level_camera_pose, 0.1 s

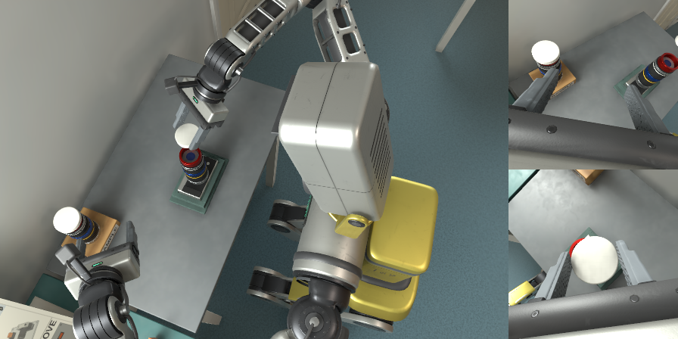R -159 788 412, -46 82 -34, -58 1 81, 57. L -292 748 169, -28 61 74, 93 0 36, 85. Base. Camera 1737, -1 92 38, 100 1 0
R460697353454582466442501581057 L427687292472561574593500536085 B500500500

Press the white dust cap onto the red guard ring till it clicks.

R467700354456581461435501576047
